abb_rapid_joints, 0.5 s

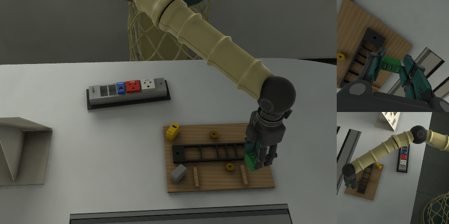R joints 107 13 58 53 118 75 -61, 1006 -78 102, 8 1 -100, 99 6 8, 44. Torso joints 780. Base. Camera 1429 -487 969, -58 20 -79, 29 96 2
MoveAbsJ [106.7,13.0,58.1,52.9,118.2,74.6,-60.7], vmax, fine, tool0;
g_MoveTo 43.7;
Set_torso [779.8];
Set_base [0.0,0.0,0.0];

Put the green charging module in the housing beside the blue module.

MoveAbsJ [122.1,26.2,46.6,85.7,105.8,50.4,-6.0], vmax, fine, tool0;
g_MoveTo 33.9;
Set_base [0.1,0.0,0.0];
